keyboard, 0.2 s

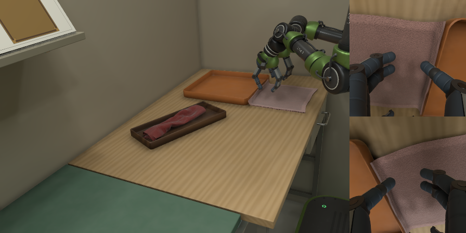R 428 527 1470, -1 100 -1, 75 0 -66, 40, tips 0 -29 145, 12 28 146, -12 28 146. L 340 526 1335, 0 100 0, -85 0 53, 40, tips 0 30 145, 12 -28 146, -12 -28 147. Base. Camera 593, -4 42 90, 100 10 0

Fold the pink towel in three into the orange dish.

R> a1 s1 L> a1 s1 B 0 1 0.0
